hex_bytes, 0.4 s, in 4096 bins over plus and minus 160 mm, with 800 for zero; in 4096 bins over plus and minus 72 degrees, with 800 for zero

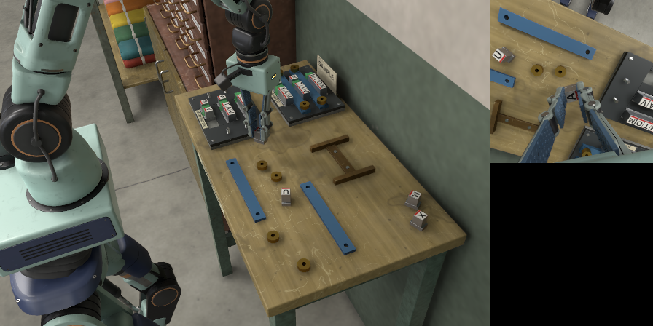R -30 668 833, 0 100 0, -83 0 55, 20. Base. Camera 1622, -6 68 73, 100 9 0

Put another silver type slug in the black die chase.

6AECA38027F77FF4E8E45800800800
